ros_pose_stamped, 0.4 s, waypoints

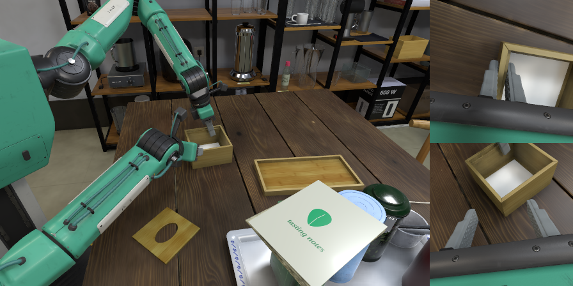R 355 398 108, -29 76 -58, 93 36 0, 70. L 296 593 52, 17 21 -96, 78 -62 0, 11. Camera 799 -69 573, -49 66 -57, 81 59 0
right_pose: {position: {x: 0.3546, y: 0.3982, z: 0.1084}, orientation: {x: -0.503, y: -0.734, z: -0.258, w: 0.377}}
right_gripper: {position: 0.0700}
left_pose: {position: {x: 0.2961, y: 0.5934, z: 0.0515}, orientation: {x: -0.892, y: -0.431, z: -0.122, w: 0.058}}
left_gripper: {position: 0.0107}

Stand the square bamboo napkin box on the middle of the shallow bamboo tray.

right_pose: {position: {x: 0.3522, y: 0.4055, z: 0.0986}, orientation: {x: -0.504, y: -0.732, z: -0.261, w: 0.377}}
left_pose: {position: {x: 0.2964, y: 0.5930, z: 0.0503}, orientation: {x: -0.892, y: -0.431, z: -0.122, w: 0.058}}
left_gripper: {position: 0.0000}
